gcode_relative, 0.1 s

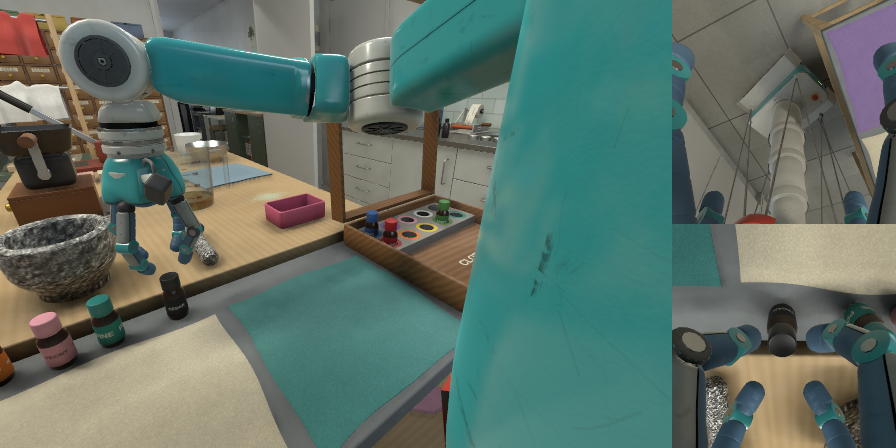R 483 -255 962, 1 1 -100, 91 42 1, 42, tips 0 -28 123, 27 0 124, 0 28 124, -28 0 123. L 323 327 1169, 0 1 -100, 100 -1 0, 126, tips 0 73 123, 73 0 123, 0 -73 123, -73 0 123. Base. Head -60 24. Camera 123 -80 1152, 46 -79 -41, -86 -51 0

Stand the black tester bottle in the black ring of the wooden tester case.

T1 G91 G1 X0.4 Y-0.8 Z-6.8 A0.0 B0.0 C0.0 S42.3
